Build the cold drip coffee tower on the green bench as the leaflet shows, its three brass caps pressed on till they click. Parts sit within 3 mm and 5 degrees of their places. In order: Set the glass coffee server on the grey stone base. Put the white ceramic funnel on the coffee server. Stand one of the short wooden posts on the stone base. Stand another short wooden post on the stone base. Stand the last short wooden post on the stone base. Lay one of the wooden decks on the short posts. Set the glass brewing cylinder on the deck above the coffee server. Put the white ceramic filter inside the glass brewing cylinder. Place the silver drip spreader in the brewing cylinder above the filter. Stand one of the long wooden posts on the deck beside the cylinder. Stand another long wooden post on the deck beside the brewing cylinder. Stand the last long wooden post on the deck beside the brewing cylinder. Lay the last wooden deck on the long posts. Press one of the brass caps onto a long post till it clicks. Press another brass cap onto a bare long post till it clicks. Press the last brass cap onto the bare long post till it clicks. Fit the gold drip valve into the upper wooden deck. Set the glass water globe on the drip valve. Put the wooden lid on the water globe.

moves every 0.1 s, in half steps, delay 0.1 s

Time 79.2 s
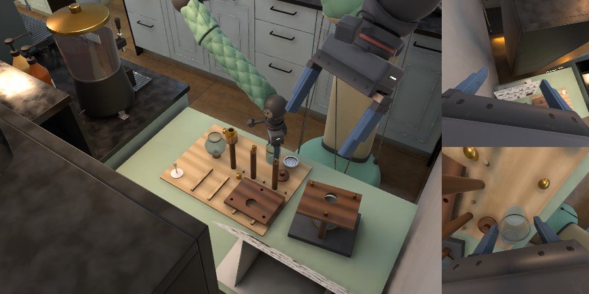C546 R532773505500600500486500599075e462648583 L527600351451581467451506587110e591555493

R503498500501500502494
hold
hold
R503496500500500500494
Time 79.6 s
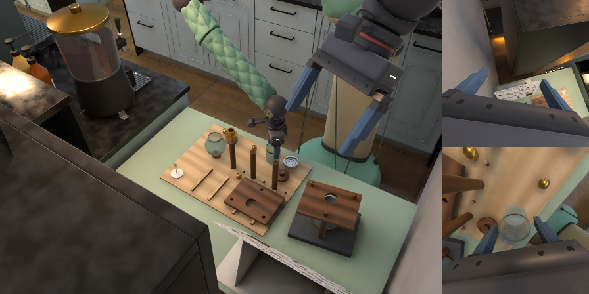C546 R532773505500600500486500599069e463648583 L527600351451581467451506587110e591555493

R503496500500500500494
R503496500500500500494
R501498502500500500494
R501498502500500500494
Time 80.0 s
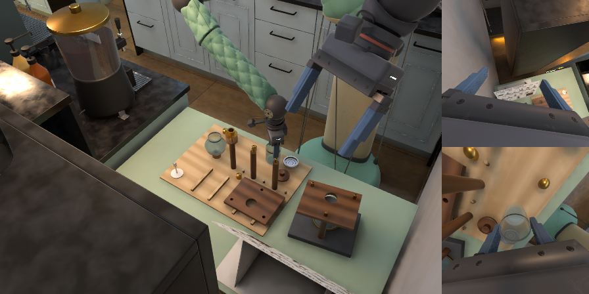C546 R532773504500600500486500599057e462648583 L527600351451581467451506587110e591555493

R503498500500500500494
hold
R503498500500500500494
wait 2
R504474502498502501500e501490494
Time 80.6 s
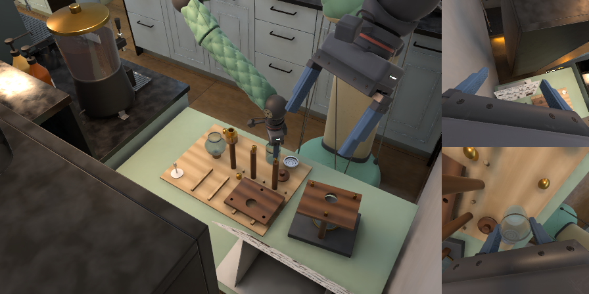C546 R532773504500600500486500599057e462648583 L527600351451581467451506587110e591555493

R504446499498506501500e496474498
R507418490500514500500e495460496
R515404480502522499500
R523402464500526500500
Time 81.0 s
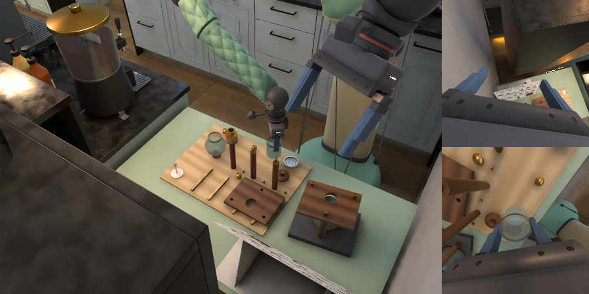C546 R533759502500600500496500600057e461639584 L527600351451581467451506587110e591555494

R532408448501528502500
R538422436501526502500
R543430425500526500500
R545442421500526500500e538488436
